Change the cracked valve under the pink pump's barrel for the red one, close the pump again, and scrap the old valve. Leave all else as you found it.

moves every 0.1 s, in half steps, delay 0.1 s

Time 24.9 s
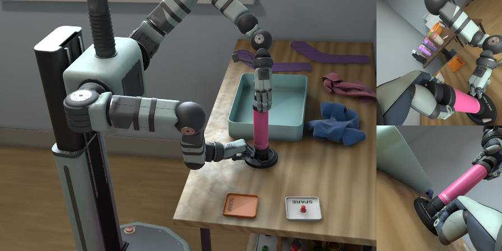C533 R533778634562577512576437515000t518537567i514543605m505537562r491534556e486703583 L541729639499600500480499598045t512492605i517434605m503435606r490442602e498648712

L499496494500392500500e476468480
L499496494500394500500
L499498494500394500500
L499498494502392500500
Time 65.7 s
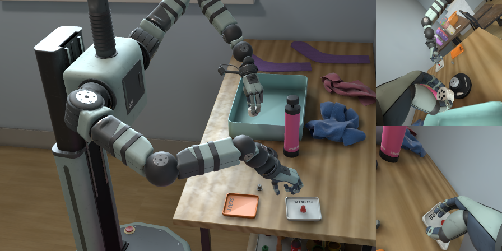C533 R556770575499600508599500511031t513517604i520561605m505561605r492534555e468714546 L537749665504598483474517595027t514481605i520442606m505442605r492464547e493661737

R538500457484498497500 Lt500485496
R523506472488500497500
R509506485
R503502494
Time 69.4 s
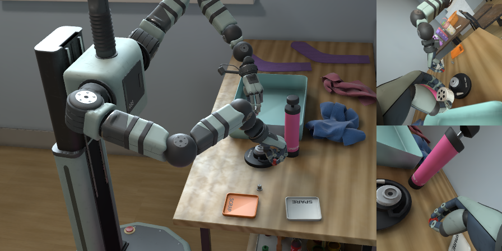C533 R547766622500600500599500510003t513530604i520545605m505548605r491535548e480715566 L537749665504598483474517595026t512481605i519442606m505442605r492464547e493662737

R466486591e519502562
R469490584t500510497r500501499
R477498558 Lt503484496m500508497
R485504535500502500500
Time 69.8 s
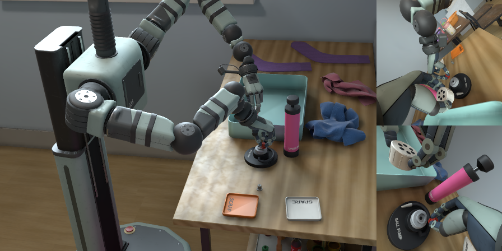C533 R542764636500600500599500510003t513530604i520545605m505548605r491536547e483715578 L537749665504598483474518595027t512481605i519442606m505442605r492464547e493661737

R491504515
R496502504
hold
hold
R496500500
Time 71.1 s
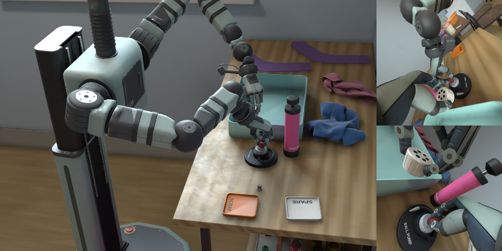C533 R542767639499600500600501510003t513530604i520545605m505548605r491536547e483716580 L537749665504598483474517595026t513481605i519442606m505442605r492464547e493661737

R498506498
R498504498
hold
hold
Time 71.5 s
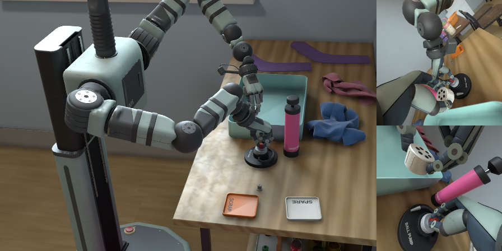C533 R542768639500600500600500510003t513530604i520545605m505547605r491536547e483716580 L537749665504598483474517595026t513481605i519442606m505442605r492464547e493661737

R498502498500498500500t499508498i499497499m500496498
Rt500503499i500499499m500499499
R498500498500498500500t500500499i500501500m500501500
Rt500500499
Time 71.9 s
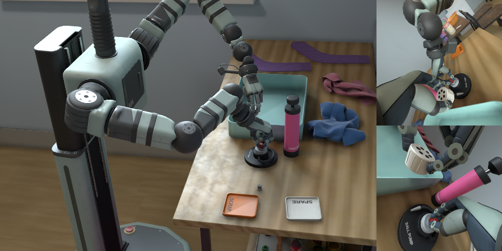C533 R542768639500600500599500511006t513528604i520545605m505548605r491536547e483716580 L537749665504598483474517595026t513481605i519442606m505442605r492464547e493661737

R498496498t500499500i500501500m500501500
R496492498i500502500m500502500
R494482497500498496500t500497500i500504500m500504500
R490476495501498492500t500494500i500509500m500508500r500499502
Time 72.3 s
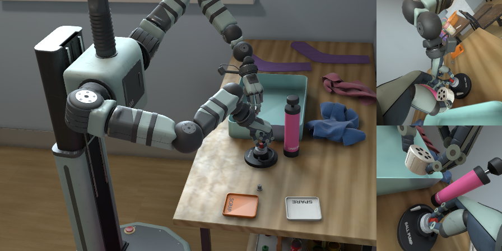C533 R542767638500600500599500512009t513527604i520547605m505550605r491536547e483716579 L537749665504598483474517595026t513481605i519442606m505442605r492464547e493661737

R479478492503498484500t500492500i500511500m500509500r500499504
R469486487504498476500m500506500r500499504e482526452
R461496483505496468500t499497500r500499505 L499500494
R457504482505496464500r500499504 L499502486502500500500
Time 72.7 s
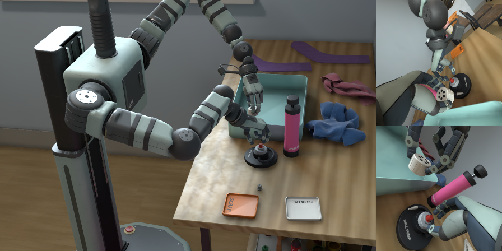C533 R536764636520598503597479514025t513520604i520558605m505558605r492534552e479719569 L537749664504598483474517595026t513481605i519442606m505442605r492464547e493662737

R457506484505494466500r500499504 L503508470504500502500
R459508488505494468500e483460438 L504514452508500503500
R463508491507496470500e501420460 L508518436510500503500
R467508491506496474500 L508522426510500503500t499485496i500507498m500507498
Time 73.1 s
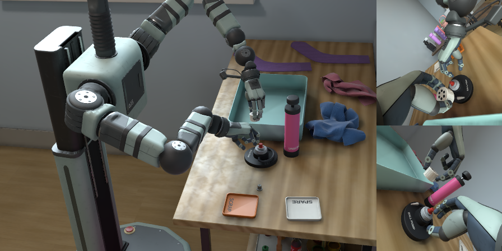C533 R529766634542591507589458516026t512520604i520558605m505558605r492534555e476713557 L539752654502599489473511596026t513481605i519442606m505442605r492464547e500660727

R471506487506498480500 L509526420510500503500
R481504488503500486500 L506528426510502503500
R489502493 L503526440508502501500
R494502497500498498500 L501522466504500500500t502484496
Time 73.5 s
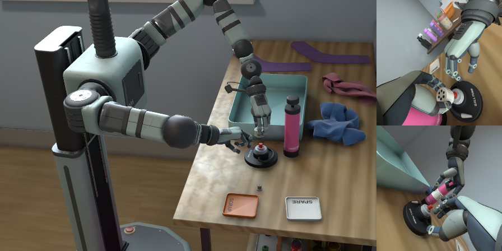C533 R526766632549587509585450516026t512520604i520558605m505558605r492534555e480697561 L541757642500600495474504596026t511481604i520443605m505441605r492464547e509662710

L499516486
L498510498
hold
L498500500
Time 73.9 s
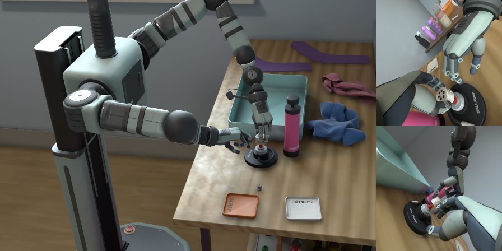C533 R526766632549587509585450516026t512520604i520558605m505558605r492534555e480696562 L541760640500600496474504596026t511481605i520443605m505441605r492464547e510663708

hold
Lt503484496m500508497
hold
Rt501500500i500501500
Rt515506500i501513501m500506502r500500502
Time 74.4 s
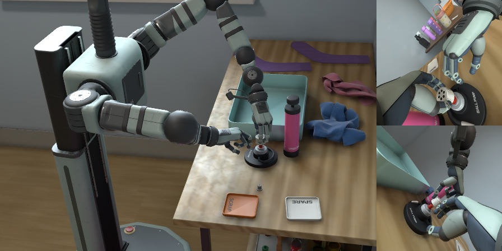C533 R526766632549587509585450516026t512520604i520558605m505558605r492534555e480696562 L542760640500600496474504596026t513481605i520443605m505442605r492464547e510663708

Rt535523493i502534497m500524504r500500516
Rt543539480i502547487m500551495r497524542
Rt530551466i501544481m499560481r494568538
Rt504550463i500529482m499541483r494585512
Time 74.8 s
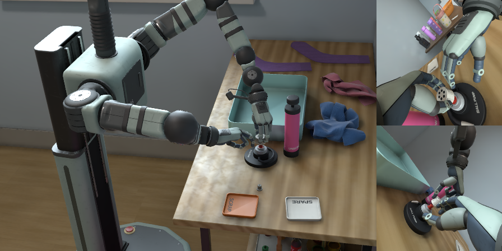C533 R526767632549587509585450517036t552544595i522593601m505593607r490540585e480696562 L542760640501600496474504596026t512481605i520443605m505442605r492464547e510663708

R502494500502502498500i500521483m499529481r497565490
Rt490516488i500508493m499524484
Rt497500501i497493507m499510494r500505496
Rt496487509i492465522m499476503r501481510
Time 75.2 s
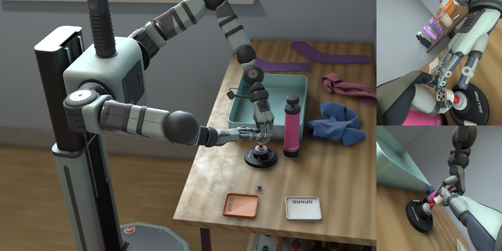C533 R525767632548587509586451516015t551585563i522618585m504607603r485616587e480696562 L543759640501600495473505596026t513481605i519443605m505442605r492464547e510663708

Rt489475512i492438523m500439487r504437508
Rt478465506i495434512m501436466r506421478
Rt473463496m502456457r506440457
Rt480474494i501475497m502485472
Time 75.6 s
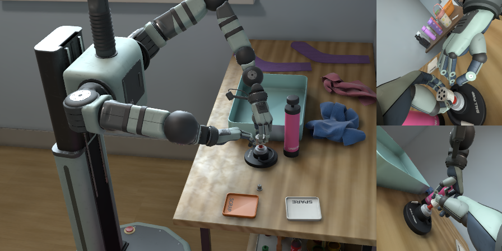C533 R526766632549587509585450516000t535559574i513556608m504543584r490545586e480696562 L542760640500600496474504596026t513481605i521442605m505442605r492464547e510663708

Rt488485495i501490497m501497491
Rt495495499i501496499m500499496
R498500500t499499499i500497499
R502508502501500494500t499499499 L498502500
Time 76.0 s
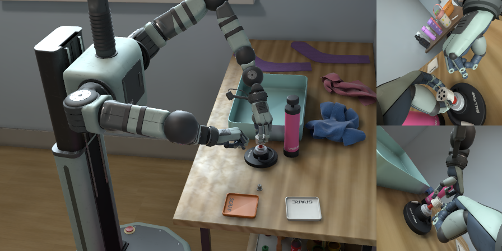C533 R526766632549587509585450516000t520538569i515541605m505537565r492534556e480696562 L542760640500600496474504596026t513481605i521442605m505442605r492464547e510663708

R510516505501500488500t499499499 L498506502
R521528510502500482500t498499499 L500510504
R527540510504500478500 L500514502
R521538508503500484500 L498520500
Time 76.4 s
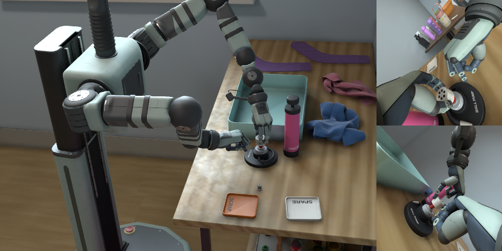C533 R530771633557581510580442515000t518537567i514540605m505536563r492534556e485691582 L542762640500600496474504596026t513481605i521442605m505442605r492464547e511665708

R512532505501500492500 L498522500
R504528500 L498516498
R500524498 L498510498
R498516498
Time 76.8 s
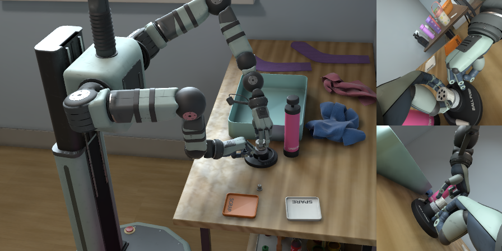C533 R533778634562578511576437515000t518537567i514540605m505536563r492534556e486695589 L542766640500600496474504596026t513481605i521442605m505442605r492464547e512667707

R496512500500500500500i500499500
hold
R498510498
Ri501496499
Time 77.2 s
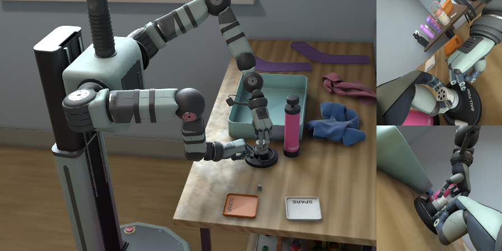C533 R532778635563577512576436514000t518537567i514543605m505536563r492534556e486696590 L542766640501600496474504596026t513481604i521443605m505442605r492464547e512668707

Ri501496499
Ri501495498 Lt503479494i498510498m500510497
Lt505467487i497516495m500516494r500500501
Ri501494498 Lt506460481i497520493m499520491
Ri500496499 Li497520492m499521491r499500500
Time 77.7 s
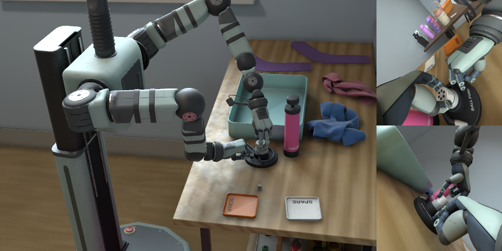C533 R532778634563577512576436514000t518537567i514543605m505536563r492534556e486696590 L542766641500600496474504596025t513480604i520443605m505442605r492464548e512668707

Ri500495499 L498504500i498521492r500500499
Ri501494498 L500512502
Ri501492497 L500522504t505460480i498521492
L499530508
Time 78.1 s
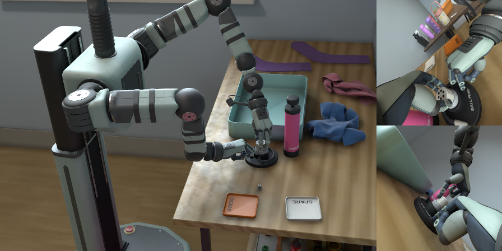C533 R532778635563577512576436514000t518537567i514543605m505536563r492534556e486696590 L542767640501600495474505596024t514480604i522444605m503443605r492464547e513668707

L501534508
L501532508
hold
hold
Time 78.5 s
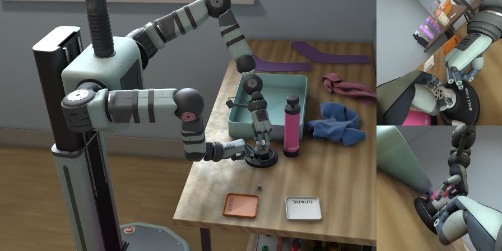C533 R532778634563577512576436514000t518537567i514543605m505536563r492534556e486696590 L542768641501600494474506597022t516478604i521445605m502442605r492464547e513670706

Ri501491497 L502510504t501463482i496518494m502519492
L500500500t501465484i497517494m502518492
Ri502490497 L498496498t500467485i497516494
Ri502490496 L498494500t500468486i497516495m501517493
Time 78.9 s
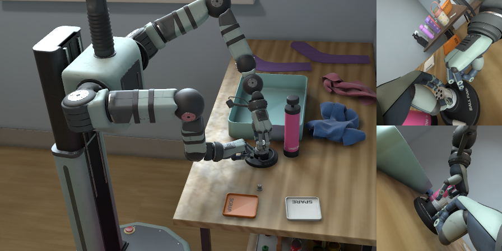C533 R533778634563577512576436514000t518537567i514541605m505536563r492534556e486696590 L542768640500600496474504596023t517479604i521445605m503442605r492464547e513669706

Ri502490496 Li497515495
Lt500469487m501516493
Ri501490496
Li497514495
Lt500477492i497511497m501513496
